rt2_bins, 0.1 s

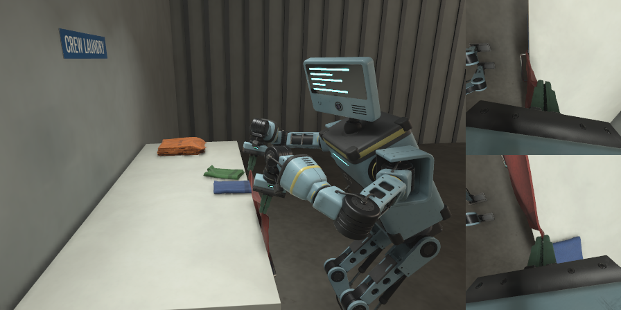R 523 -214 975, 23 11 -97, 97 1 23, 3. L 525 217 974, 22 -11 -97, 96 -16 23, 3. Base. Camera 680 1219 1489, -5 -95 -29, -100 6 -2

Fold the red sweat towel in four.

0 135 128 124 129 129 128 244 135 128 124 128 129 127 254 128 128 128
